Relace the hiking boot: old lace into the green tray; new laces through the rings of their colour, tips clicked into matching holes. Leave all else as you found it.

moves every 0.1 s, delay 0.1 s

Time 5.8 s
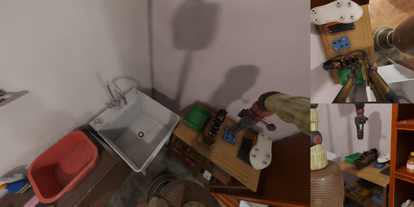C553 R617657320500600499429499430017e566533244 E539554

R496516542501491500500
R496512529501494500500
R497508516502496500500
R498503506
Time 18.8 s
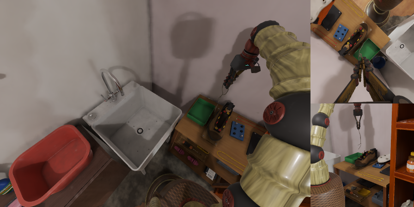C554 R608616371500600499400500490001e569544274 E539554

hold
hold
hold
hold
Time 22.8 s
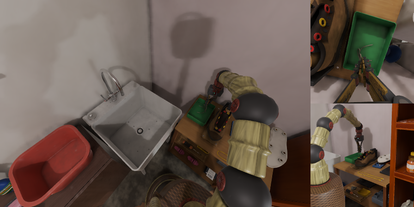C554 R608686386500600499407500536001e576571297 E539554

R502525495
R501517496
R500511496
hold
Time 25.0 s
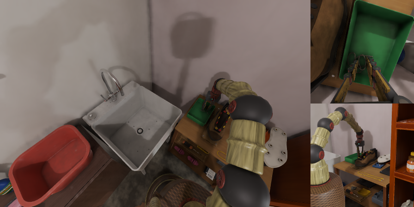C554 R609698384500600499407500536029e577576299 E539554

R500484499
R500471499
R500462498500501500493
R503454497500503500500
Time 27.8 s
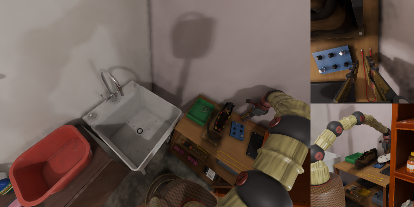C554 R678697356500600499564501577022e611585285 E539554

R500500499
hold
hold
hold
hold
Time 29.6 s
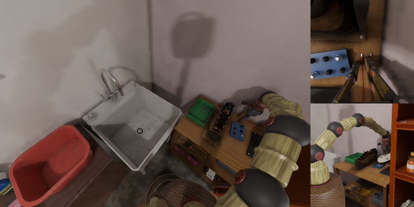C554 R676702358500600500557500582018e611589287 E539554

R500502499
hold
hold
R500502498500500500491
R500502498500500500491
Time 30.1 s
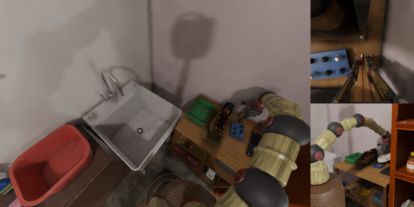C554 R676703359500600500557500582018e612590288 E539554

R499502498500500500491
hold
hold
R500502498500500500485
hold
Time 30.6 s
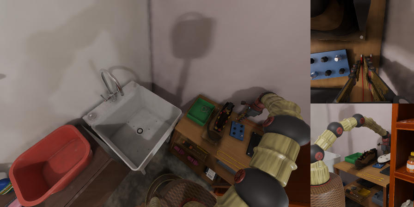C554 R676703359500600500556500583012e612590288 E539554

hold
hold
hold
hold
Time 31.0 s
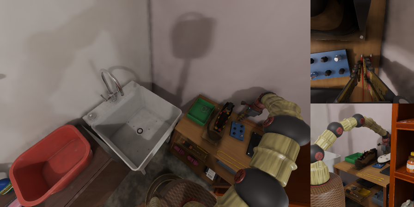C554 R676704359500600500556500583005e612590288 E539554

hold
hold
hold
R499495498
R499487498
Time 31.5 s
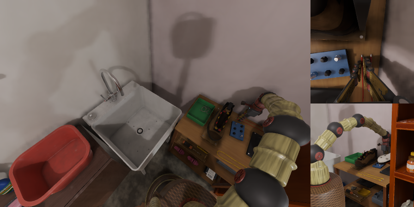C554 R676704359500600500556500583004e612590288 E539554

R499474498500498499500
R497464498500494500500
R492460498500483500500
R487461498500471500500
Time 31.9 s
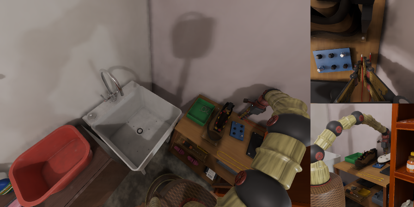C554 R675693358500600500551500586004e610584286 E539554

R482464497500460500500
R478465497499452500500
R476466497499449501500
R476465497499448501500
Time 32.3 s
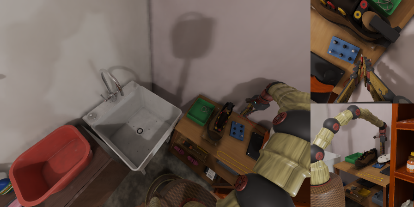C554 R667679358501600500493500600004e603573283 E539554

R478466496499448501500
R478466496500448500500
R477468497501449499500
R476470498502450498500
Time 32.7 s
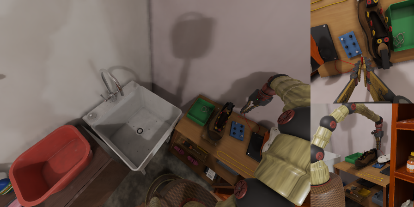C554 R658666357501600501428500569004e596563279 E539554

R475478499507455497500
R474486501512459497500
R474493502517463498500
R474496504520465500500
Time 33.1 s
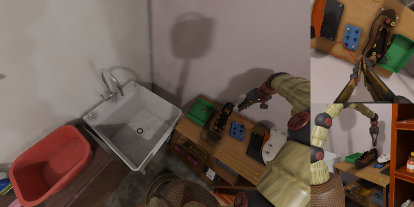C554 R647658358502599514401500513004e588553271 E539554

R475499504521466503500
R477500505521467505500
R478500506520467507500
R478501506519467510500
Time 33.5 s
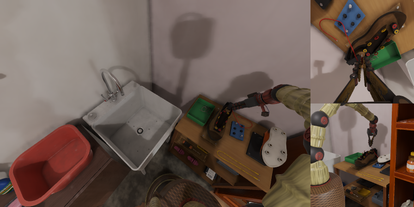C554 R637658360486591539406500465004e586548262 E539554

R480503506518470511500
R484507505516475511500
R490511502512484510500
R495515500508492508500
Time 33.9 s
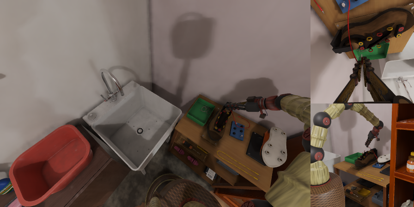C554 R629661363456577547427501432004e594555264 E539554

R498513498505497506500
R500509498503499503500
R501503498502500501500
R500500499
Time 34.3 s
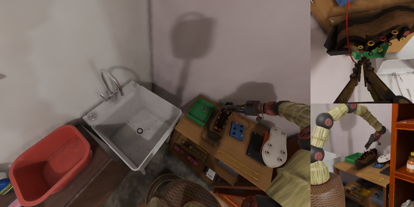C554 R628666363449570550430500429004e599561266 E539554

hold
hold
hold
hold
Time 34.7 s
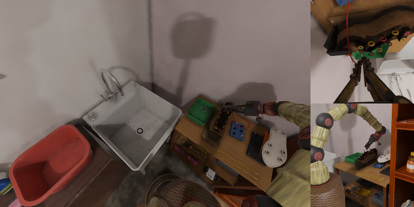C554 R628666363449570550430500429004e600561267 E539554

hold
hold
hold
hold
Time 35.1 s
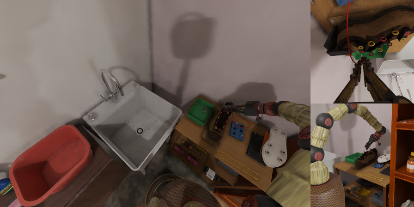C554 R628666363449570550430500429004e600561267 E539554

hold
hold
hold
hold
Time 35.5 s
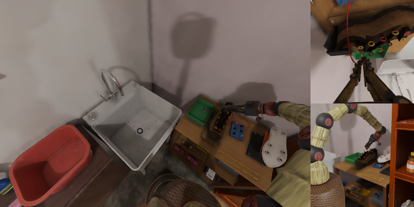C554 R628666363449570550430500429004e600561267 E539554

hold
hold
R499501499
R498503500
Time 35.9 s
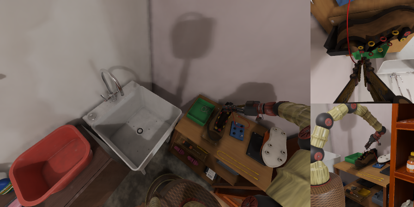C554 R628666363449570550430500429004e600561267 E539554

R498505500
R499504500
R499503499
R500501498
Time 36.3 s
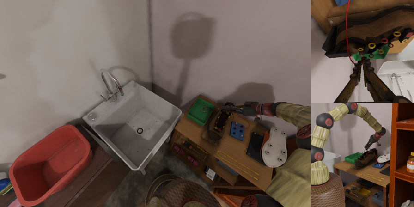C554 R628669364449570550430500429004e600562267 E539554

R500500497
R502499497
R503498496
R504497494
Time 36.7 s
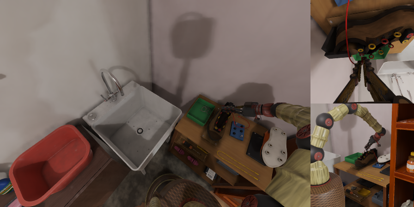C554 R628669363449570550430500429004e600563267 E539554

R505496493
R506496493
R506497493
R506497493
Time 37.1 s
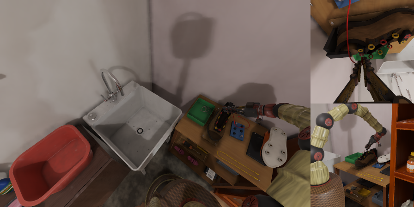C554 R630668362449569551430500429005e601562266 E539554

R505498494
R504498495
hold
hold
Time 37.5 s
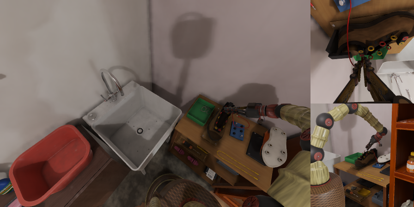C554 R631668361449570550430500429005e601562266 E539554

hold
hold
hold
hold
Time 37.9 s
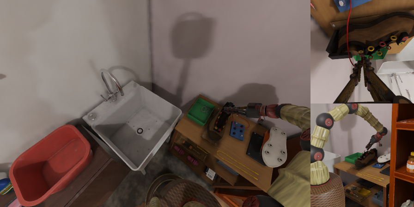C554 R631668361449570550430500429005e601562266 E539554

hold
R501499497
hold
R501501497
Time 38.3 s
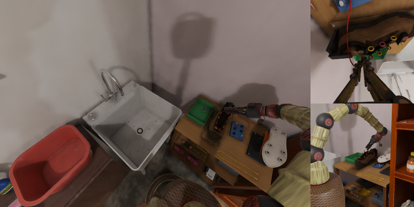C554 R631668360449570550430500429005e601562266 E539554

R500502497
R500504498
R499505498
R499505498499500500500
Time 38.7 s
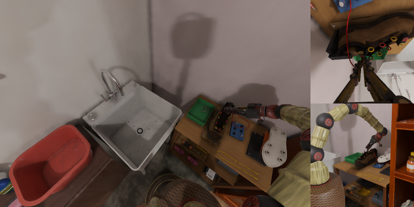C554 R631668361449569551430501429005e602562266 E539554

R498506498
R498507498
R498507498
hold
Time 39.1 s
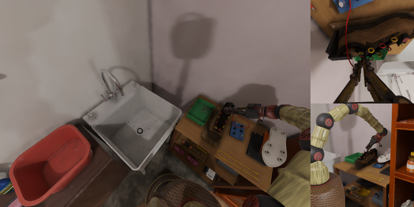C553 R631669361449569551430501429005e602563267 E539554

R498505498
hold
hold
R499502498
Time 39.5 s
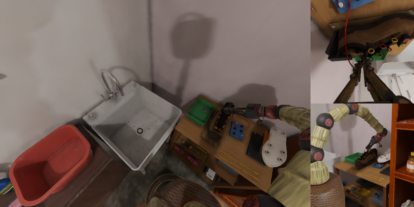C553 R631670361449569551430501429005e602563267 E539554

R500500499499500500510
R500500499499500500508
hold
hold
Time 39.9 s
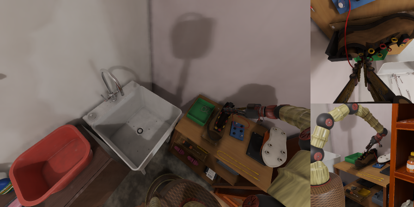C554 R631670361449570550430500429008e602563267 E539554

hold
hold
hold
hold
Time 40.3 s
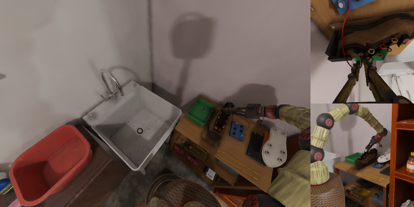C554 R631670360449570550430500429013e602563266 E539554

R501495498
R502492496
R505484494
R507476491500500500508
R507470492500501500500
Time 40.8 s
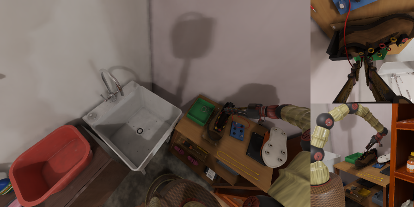C554 R632667359449570550430500429014e602562265 E539554

R508467494499503499500
R512469496495509496500
R516476498491517493500
R520486501486526490500
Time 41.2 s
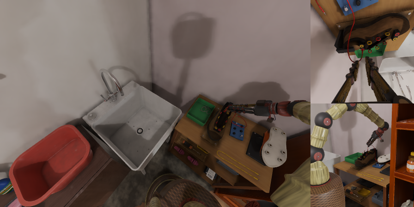C554 R636656357454572551426499433022e598556261 E539554

R523495502481533489500
R525499504479535490500
R526500506478534493500
R528501507478534496500
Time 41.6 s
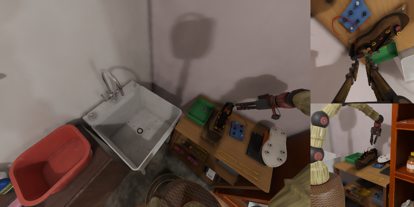C553 R646653358485589544405499470022e589548259 E539554

R530503506477536498500
R530508505480538501500
R530514504484542504500
R529524501490546507500
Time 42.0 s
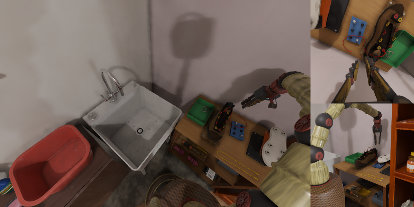C554 R656653360502598520401499513022e592554271 E539554

R528531500496549507500
R526536499501551506500
R526537499503552504500
R525538499504552504500
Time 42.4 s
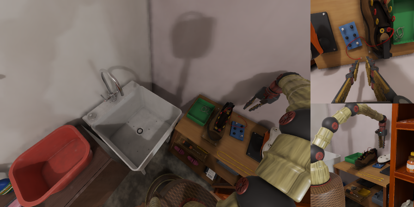C554 R669666361500600507437494578022e602568279 E539554

R525538500505552503500
R523538500505550502500
R519536500505546501500
R513533499504538500500
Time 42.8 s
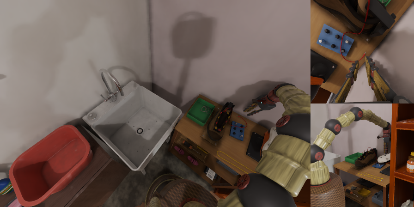C554 R679682362502599512506488599022e609578282 E539554

R507530498503530500500
R502523499502520499500
R500515499501512499500
R499507499500506499500
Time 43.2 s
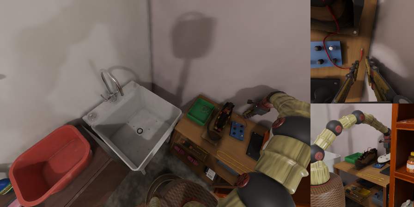C554 R683695362508599513549485586022e611583283 E539554

R499502499500502500500
hold
hold
R499501500500503500500
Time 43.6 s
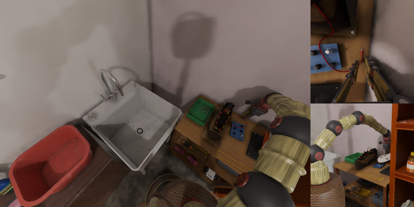C554 R683698362509599513553485583022e611584284 E539554

R498505502500506500500
R498509502500507500500
R498509501500505500500
R499507500
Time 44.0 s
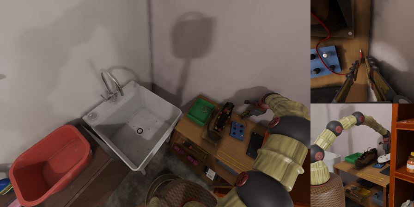C554 R683699363509599512557485580022e611586285 E539554

R499504499
hold
R499500499
hold
